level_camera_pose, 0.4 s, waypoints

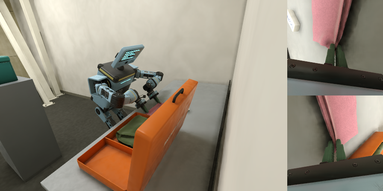R -14 653 1152, 55 76 -34, 62 -64 -45, 8. L 116 653 1343, 54 77 -34, -62 64 46, 5. Base. Camera 678, -3 39 92, 100 7 0
R496663538555576466562436455008 L529663586554577466438564546005 B500500500

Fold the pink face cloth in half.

R496663538555576466561436454007 L529663586554578467437563546000
